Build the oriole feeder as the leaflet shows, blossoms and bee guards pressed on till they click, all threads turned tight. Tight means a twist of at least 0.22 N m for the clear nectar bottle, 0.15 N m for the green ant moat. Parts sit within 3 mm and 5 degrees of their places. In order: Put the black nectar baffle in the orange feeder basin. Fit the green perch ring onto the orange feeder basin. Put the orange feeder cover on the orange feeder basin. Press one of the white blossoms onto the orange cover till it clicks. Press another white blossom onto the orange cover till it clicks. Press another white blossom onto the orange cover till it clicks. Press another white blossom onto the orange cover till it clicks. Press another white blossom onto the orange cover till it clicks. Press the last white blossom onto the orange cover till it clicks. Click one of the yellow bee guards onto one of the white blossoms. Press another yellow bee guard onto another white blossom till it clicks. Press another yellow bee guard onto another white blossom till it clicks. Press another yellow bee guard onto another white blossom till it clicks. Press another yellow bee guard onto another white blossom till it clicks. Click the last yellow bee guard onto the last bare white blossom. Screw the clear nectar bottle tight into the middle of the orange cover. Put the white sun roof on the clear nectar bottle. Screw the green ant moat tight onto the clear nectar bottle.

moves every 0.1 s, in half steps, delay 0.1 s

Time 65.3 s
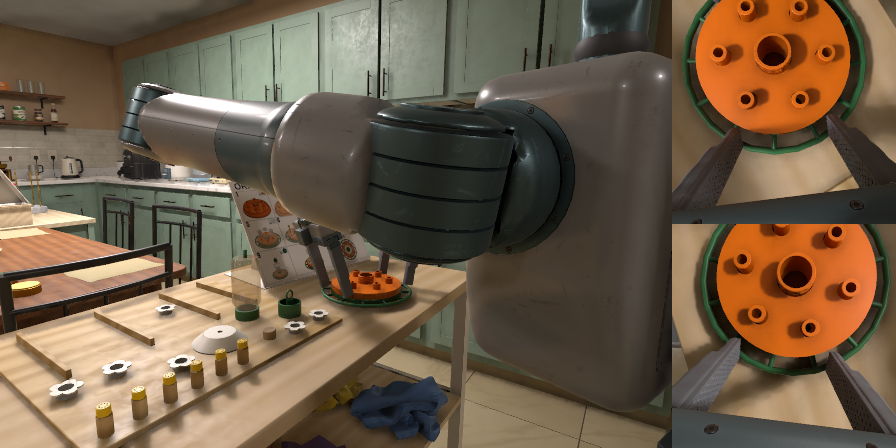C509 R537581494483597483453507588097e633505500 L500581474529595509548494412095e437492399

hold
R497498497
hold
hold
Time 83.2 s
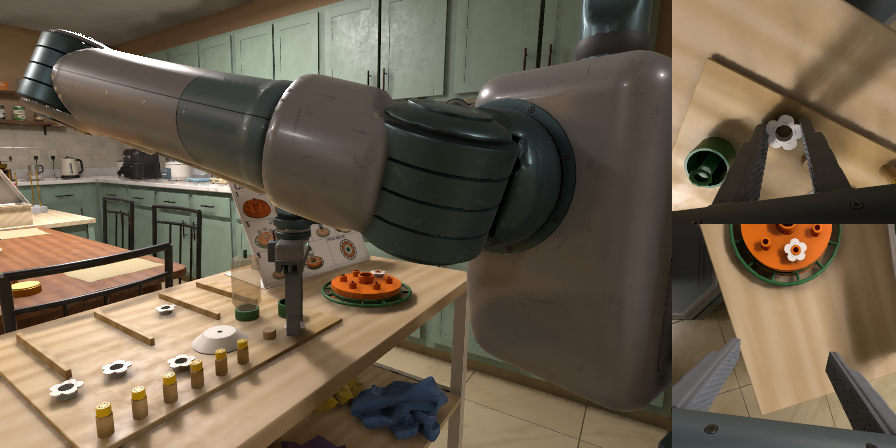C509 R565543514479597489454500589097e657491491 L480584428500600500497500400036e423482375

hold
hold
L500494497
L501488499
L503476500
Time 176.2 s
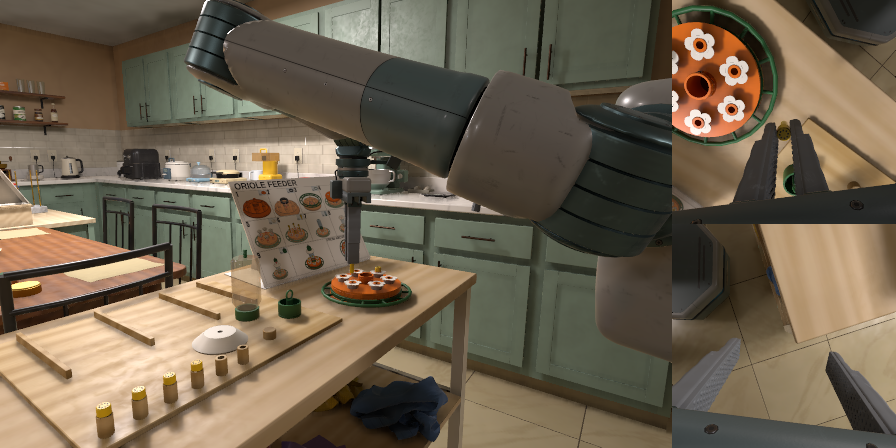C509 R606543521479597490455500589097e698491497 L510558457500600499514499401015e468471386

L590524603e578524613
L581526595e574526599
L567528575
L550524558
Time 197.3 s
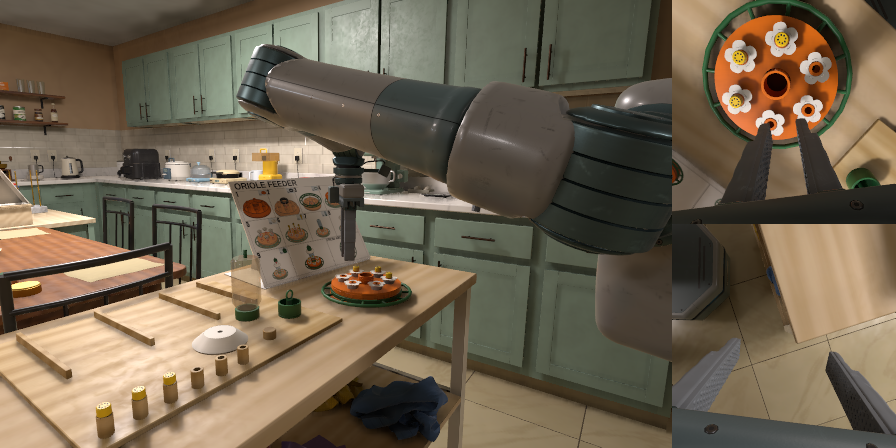C509 R606543521479597490455500589097e698491497 L506563480500600500513500401028e478478403

L424502370
L421504367
L420506366e436504372
L420506366e443508371
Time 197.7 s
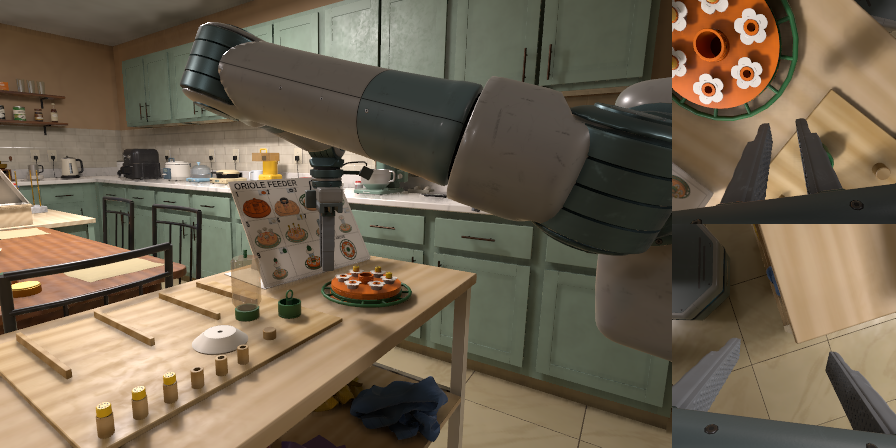C509 R606543521479597490455500589097e698491497 L493564459500600500513500401028e465477384

L421504367e450508366
L423506366e455516363
L423504368e462520361
L421506367e469526360
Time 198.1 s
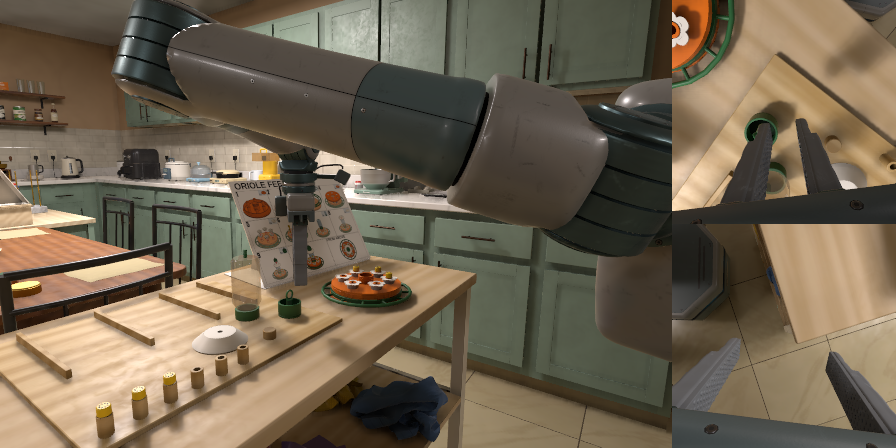C509 R606543521479597490455500589097e698491497 L480565438500600500513500401028e456478361

L423504368e476530358
L421506367e483536359
L421506367e492538359
L423506368e499542360
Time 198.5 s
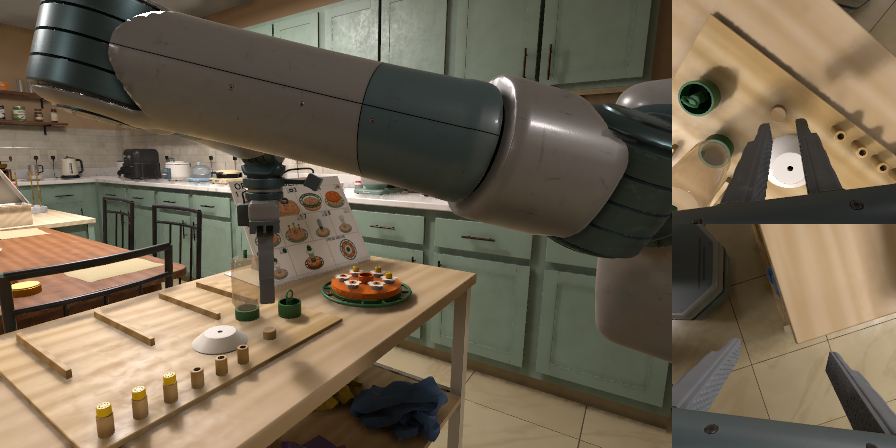C509 R606543521479597490455500589097e698491497 L467566418500600500513500401028e451483338

L423506368e506548364
L424506367e513552368
L424506370e521554369
L427508375e525556382
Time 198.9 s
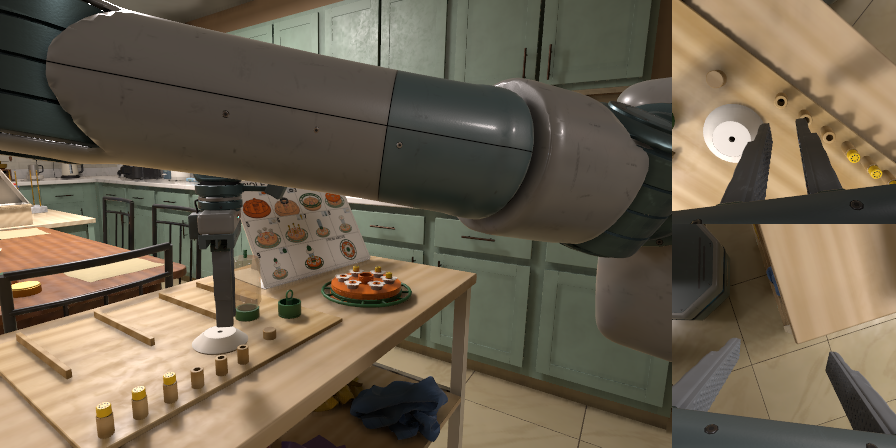C509 R606543521479597490455500589097e698491497 L454567397500600500513500401028e451491314

L436510389e526550401
L447514407
L462516432
L474516454499500501500
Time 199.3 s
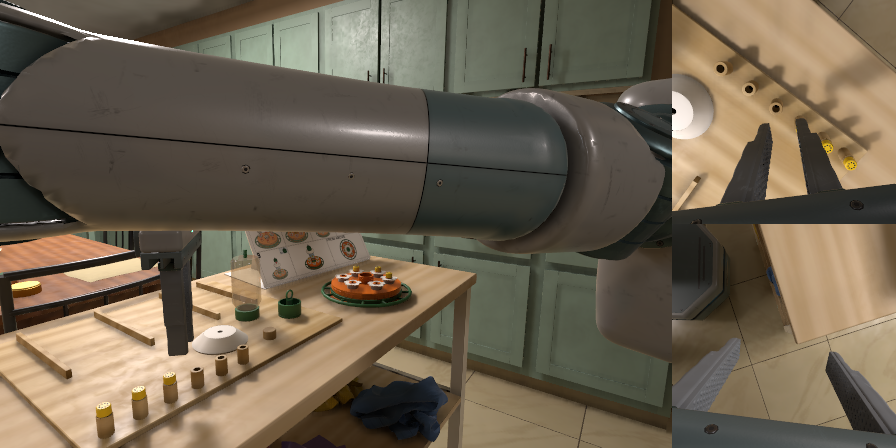C509 R606542521479597490455500589097e698492497 L444569380500600500513500401028e456499296

L488512475
hold
hold
hold
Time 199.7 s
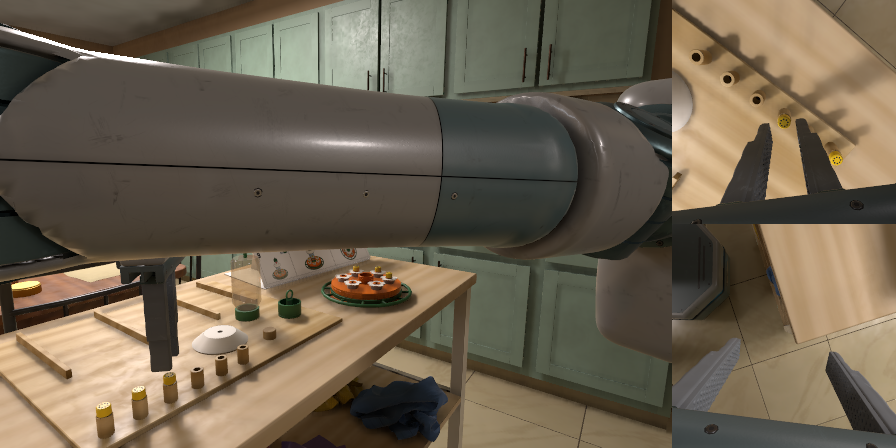C509 R606543521479597490455500589097e698492497 L441571375500600500513500401028e457503292

hold
hold
hold
L503496503
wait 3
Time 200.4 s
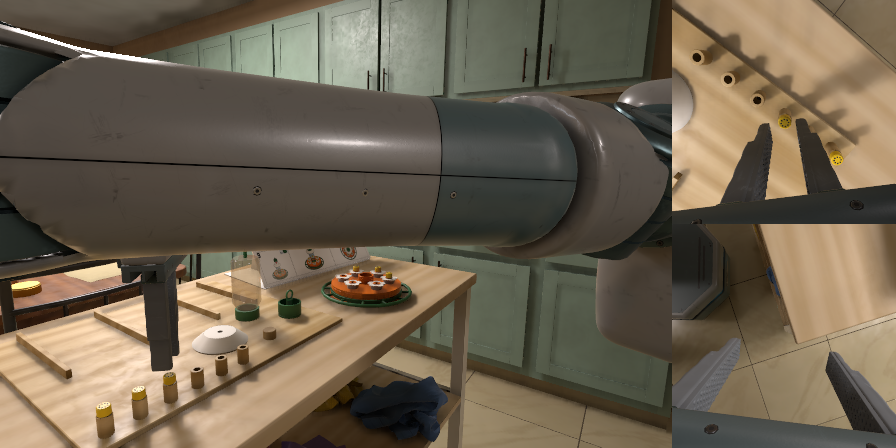C509 R606543521479597490455500589097e698491497 L442571376500600500513500401028e457502292

hold
L503506497
L503516497
L506528497
L506536497
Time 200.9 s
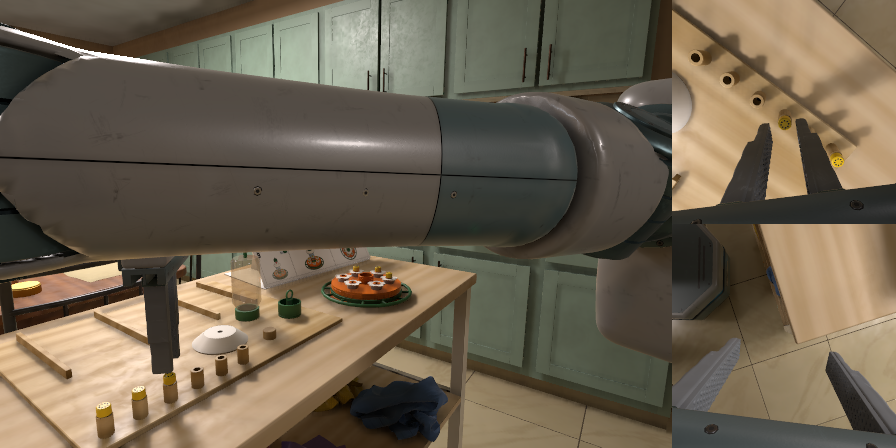C509 R606543521479597490455500589097e698491497 L442572376500600500513500401028e457503292

L506532497
L504524498
L501512499
hold
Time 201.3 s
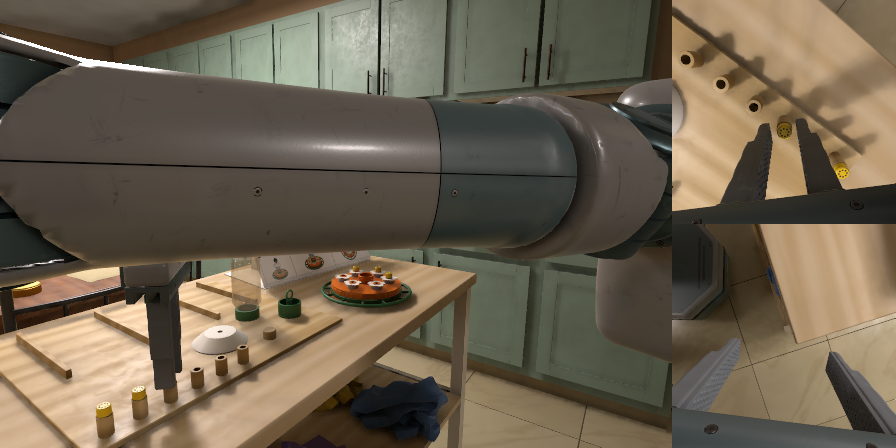C509 R606543521479597490455500589097e698491497 L442578375500600500513500401028e457504292

hold
hold
L501498499500500500481
hold
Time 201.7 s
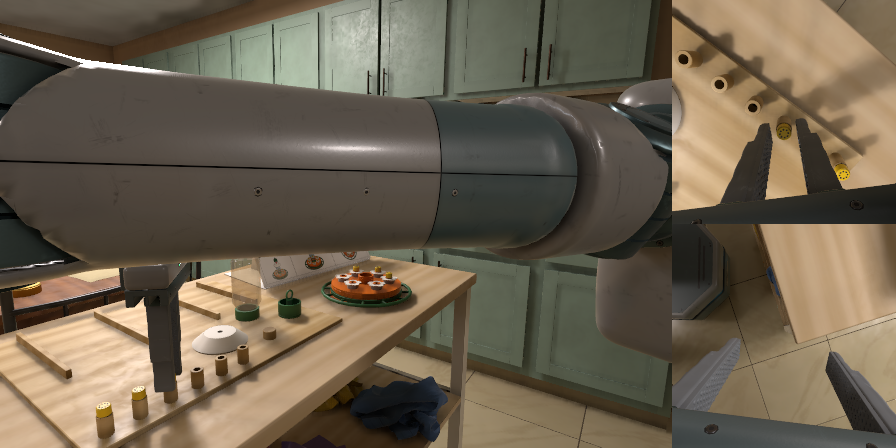C509 R606543521479597490455500589097e698491497 L442578375500600500513500401023e457504292

hold
L503498500
hold
L503498500500500500504
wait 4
L501492499
L501486499
L501472499
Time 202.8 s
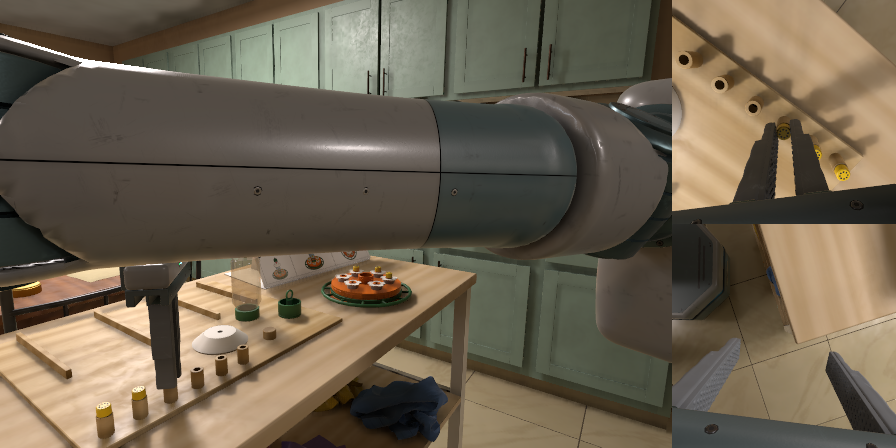C509 R606543521479597490455500589097e698492497 L442578375500600500513500401015e457504292

L503458500
L507444504
L515436514
L530436533
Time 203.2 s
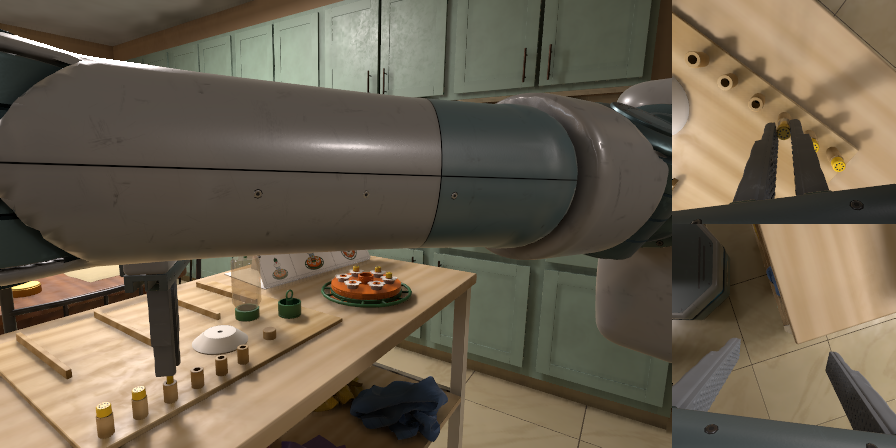C509 R606543521479597490455500589097e698491497 L442573375500600500514500401015e457503292

L544442549
L564452573
L577460591
L589468604
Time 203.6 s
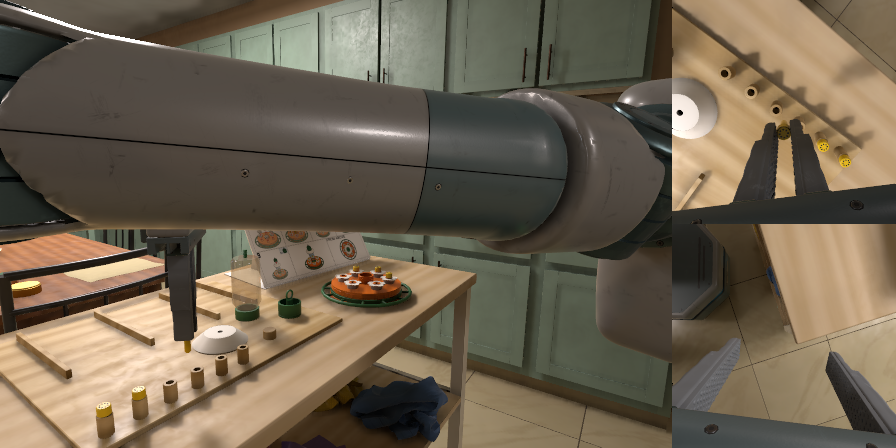C509 R606543521479597490455500589097e698491497 L448563382500600500513500401015e455498298

L595472610
L598478612
L599484614e489444632
L601488615e495448637
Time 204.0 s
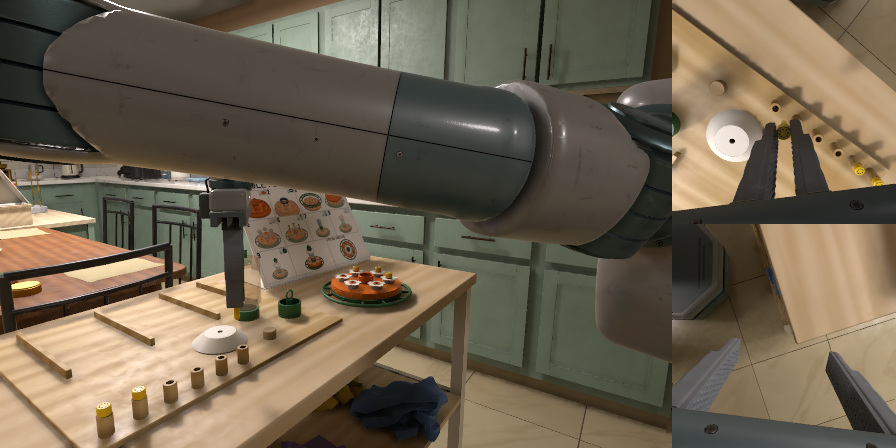C509 R606543521479597490455500589097e698491497 L462559400500600499513499401015e451489316

L601492615e504448643
L601496615e511456647
L599498617e518462648
L599498617e525470649
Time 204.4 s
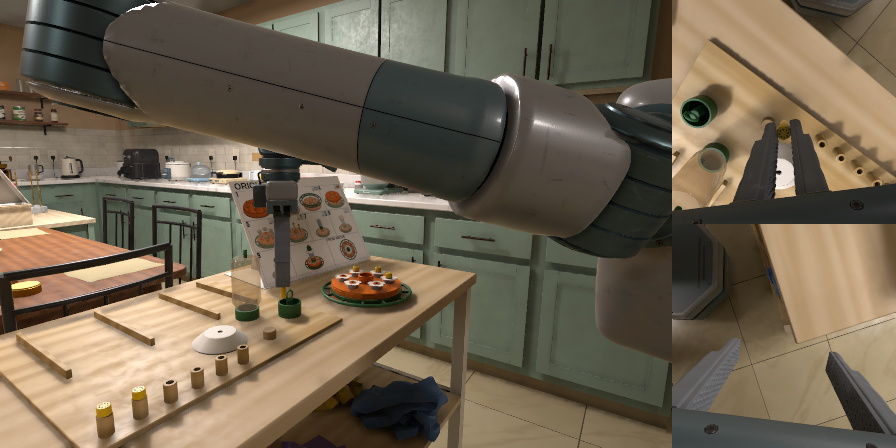C509 R606543521479597490455500589097e698491497 L478557418500600499513499401015e452481338

L599500617e534476649
L598504615503500500500e542482648
L599508614e548488643
L599512614e555494641
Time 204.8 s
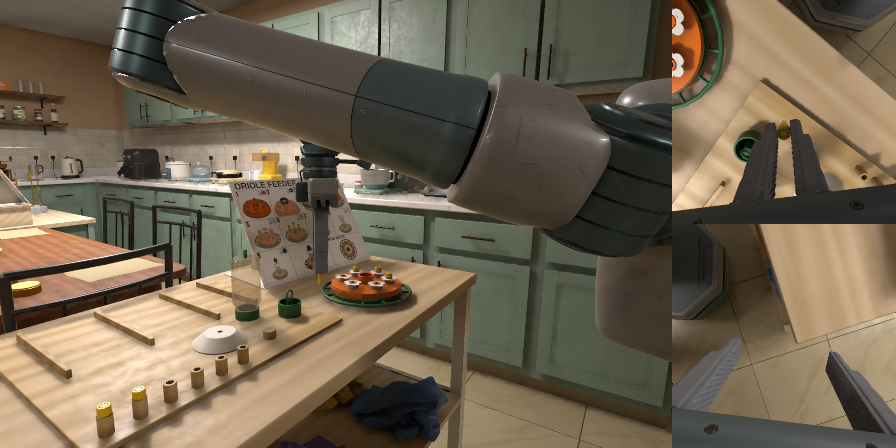C509 R606543521479597490455500589097e698491497 L494558437500600499514499401015e457476362

L598516612e562500639
L596522611
L590524606
L580526593
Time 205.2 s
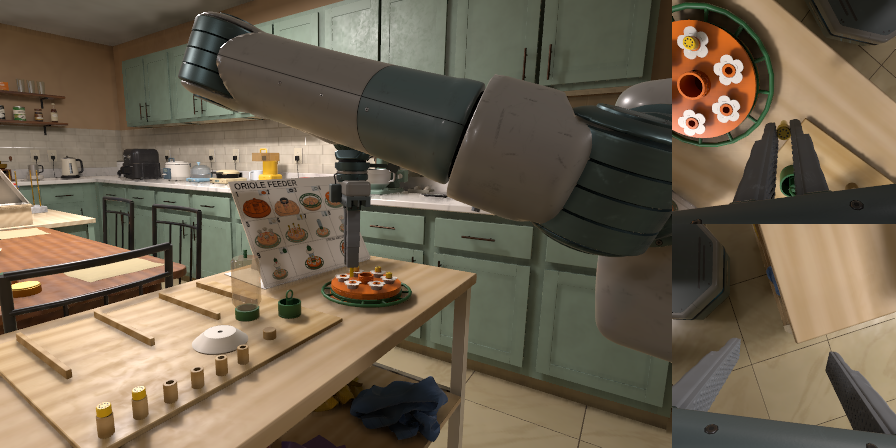C509 R606543521479597490455500589097e698491497 L509560456500600499514499401015e466475385

L565526577
L546526553
L531522534
L516514518
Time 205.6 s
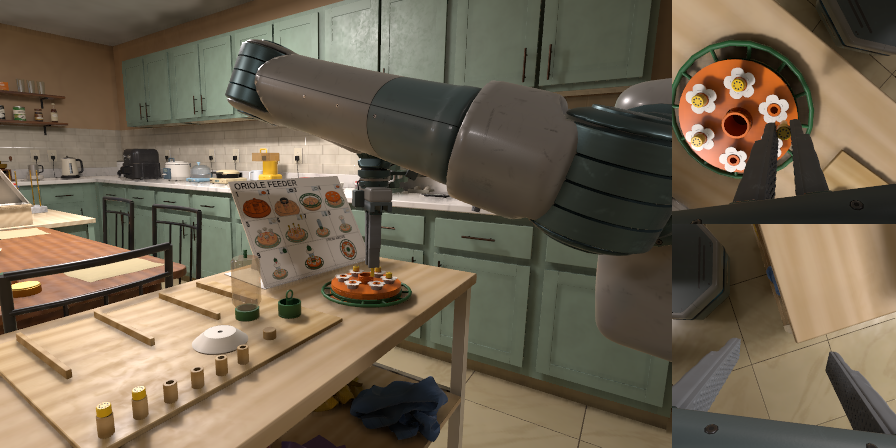C509 R606543521479597490455500589097e698491497 L521565469500600499514499401015e475478400

hold
hold
hold
hold
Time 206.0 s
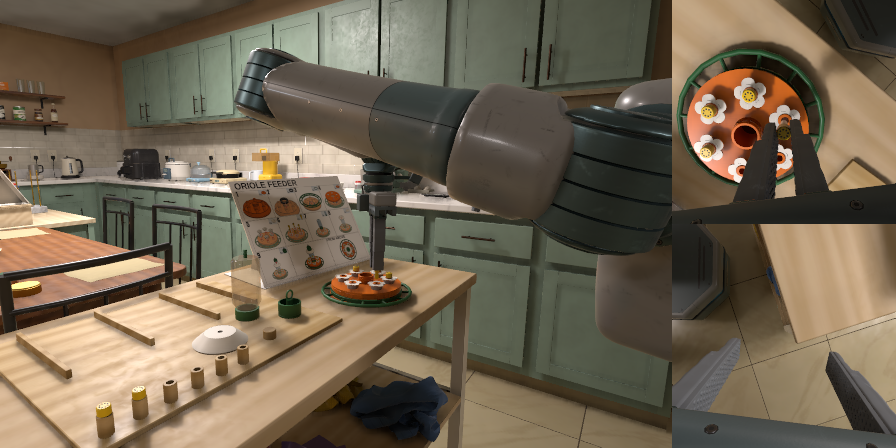C509 R606543521479597490455500589097e698491497 L523567472500600500514500401015e477480403

hold
hold
L497498494
hold
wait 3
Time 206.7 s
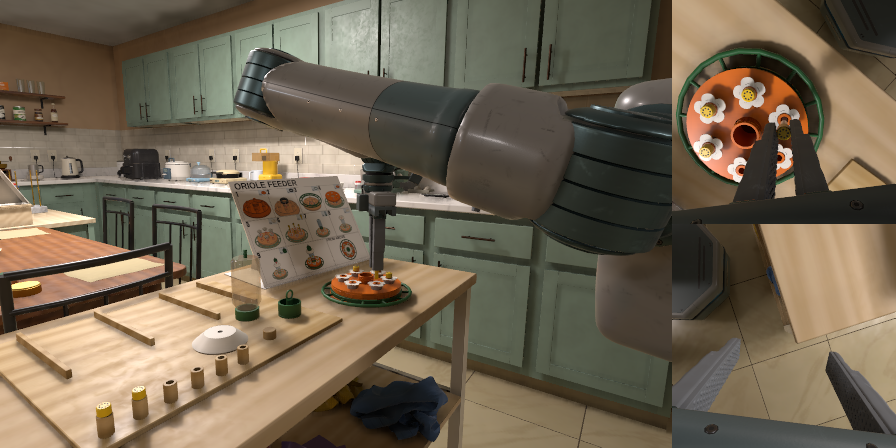C509 R606543521479597490455500589097e698491497 L523567472500600500514500401015e477480402

L500500497
L501502496
L501506496
L501508496
L501510496
L500512497
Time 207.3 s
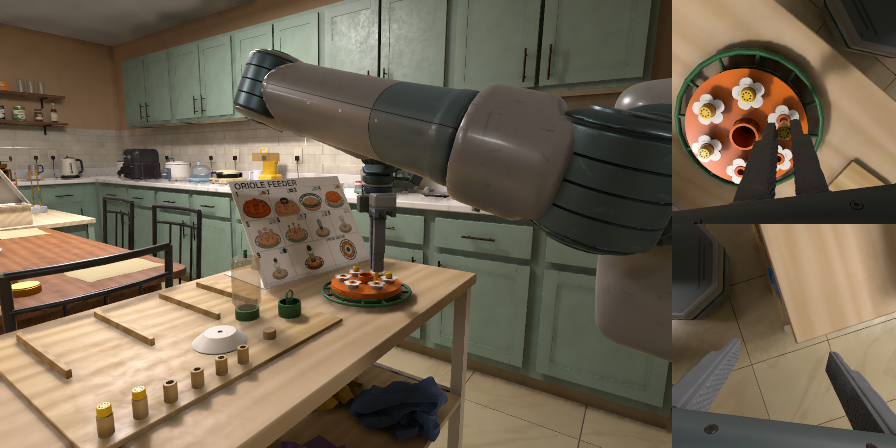C509 R606543521479597490455500589097e698491497 L523568471500600500514500401015e477480402

hold
hold
hold
hold
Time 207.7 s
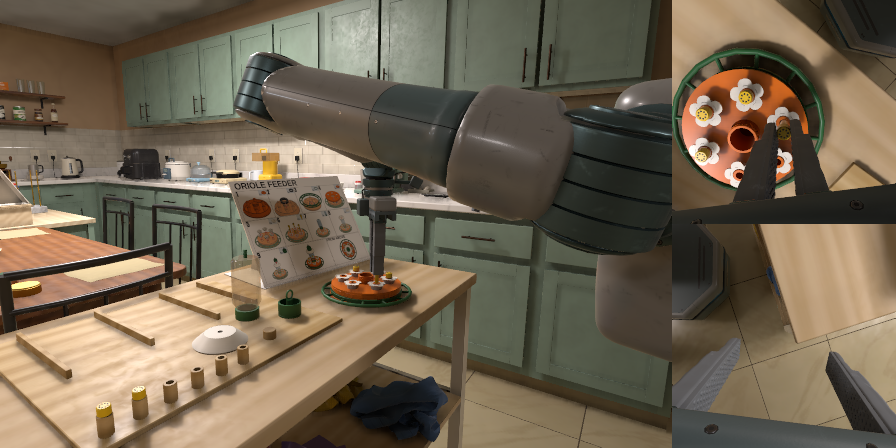C509 R606543521479597490455500589097e698491497 L523569471500600500514500401015e477481403

L500508497e505504507
L500518497e502506504
L500524497
L500524497
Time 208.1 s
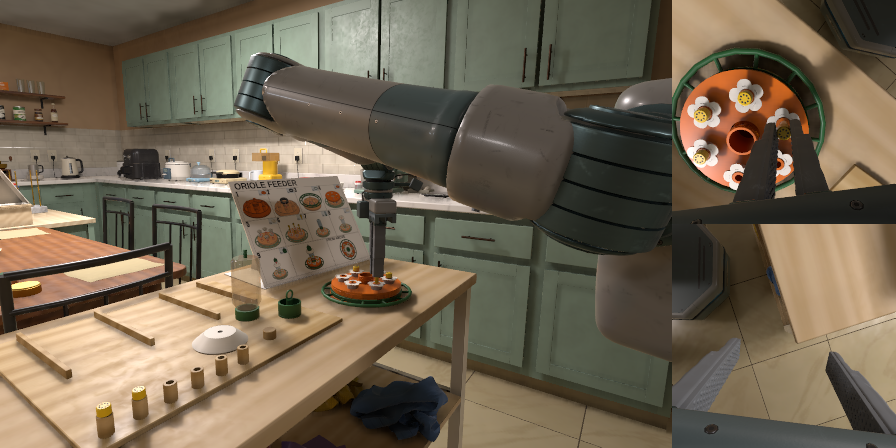C509 R606543521479597490455500589097e698491497 L523571471500600500514500401015e477481403

L500518497
L500512497500500500513
hold
hold
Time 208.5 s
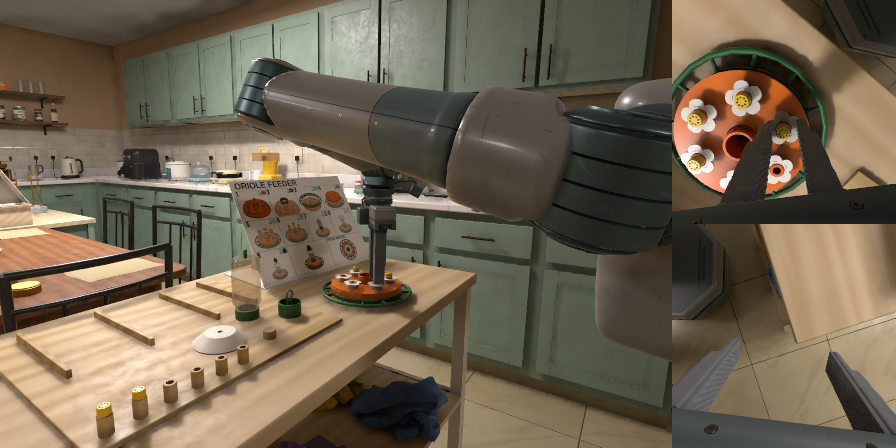C509 R606543521479597490455500589097e698491497 L523574471500600500514500401028e477483404

hold
L500496497
L500482497
L500468494
L502470480
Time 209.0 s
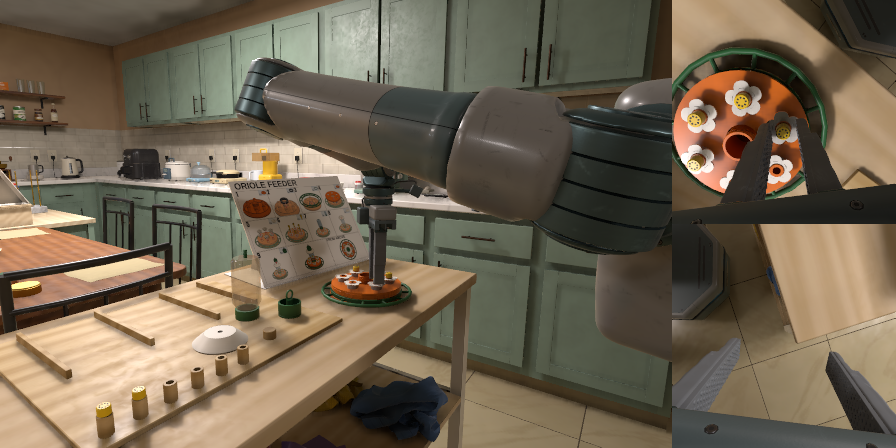C509 R606543521479597490455500589097e698491497 L523573471500600500514500401028e477483404

L503484467
L503502467
L501514479
L500520492
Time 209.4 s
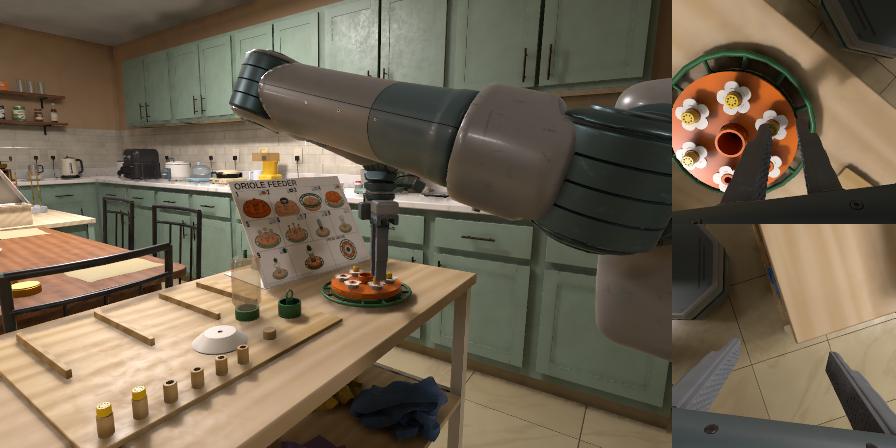C509 R606543521479597490455500589097e698491497 L524571467500600500513500401028e475480401

L501520496
L500520497
L500524497
L500526497
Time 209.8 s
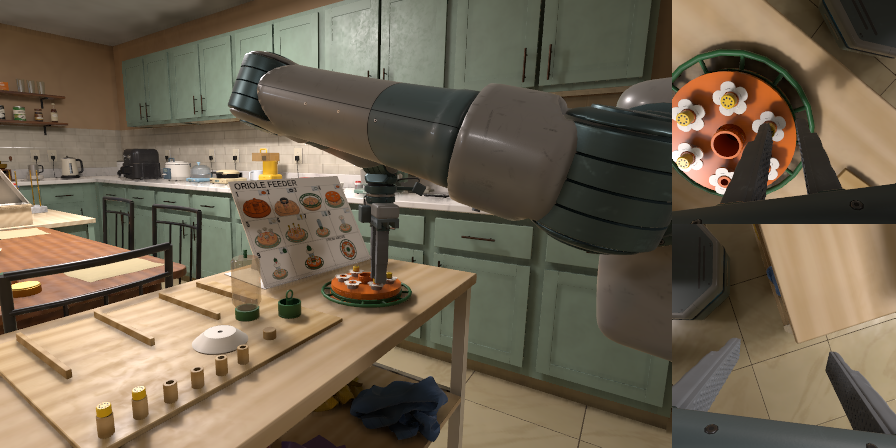C509 R606542521479597490455500589097e698491497 L524572467499600501514501401027e475481401

L500522497
L500504497
L500488497
L500484497
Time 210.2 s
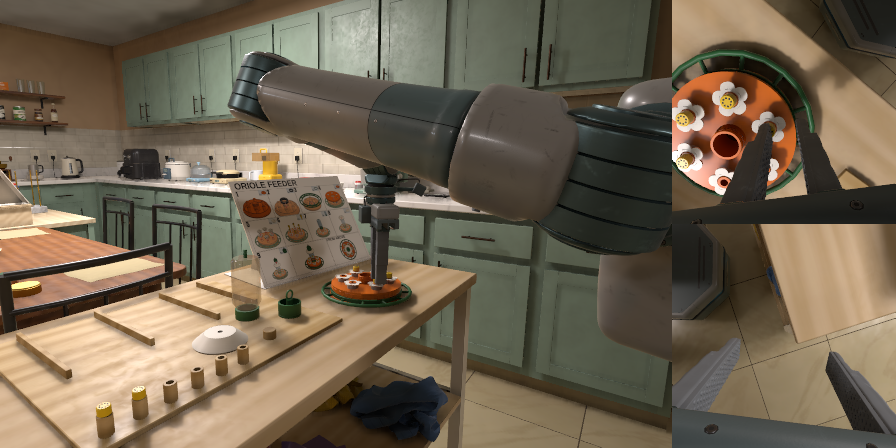C509 R606543521479597490455500589097e698491497 L524573467499600501514501401028e475482401

L500484497
hold
hold
hold
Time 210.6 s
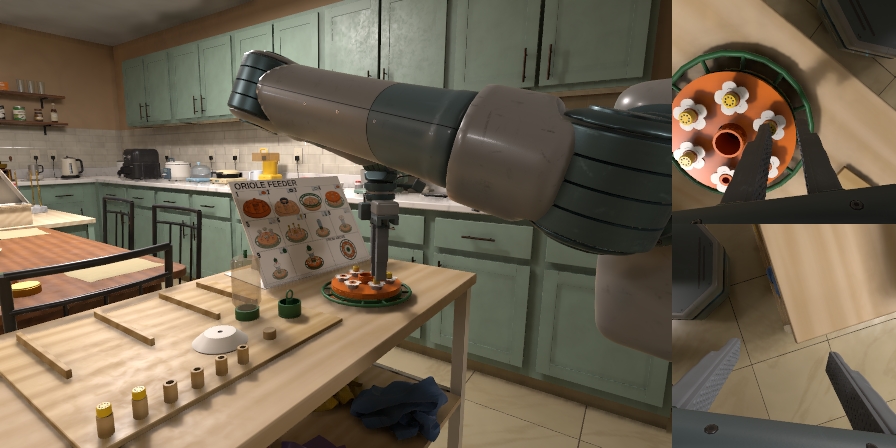C509 R606543521479597490455500589097e698491497 L524571467500600500514500401028e475481401

hold
L500492497
L498486496
L495474493
